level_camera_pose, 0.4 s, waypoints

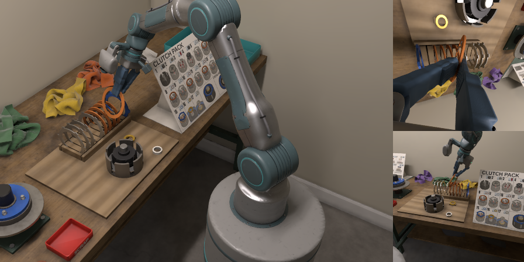R -234 894 1238, -36 90 -22, -60 -41 -69, 3. Base. Camera 1108, 3 65 76, 100 -5 0
R442724559464590478440459431003 B500500500

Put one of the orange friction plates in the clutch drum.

R452723538427559466452420465000
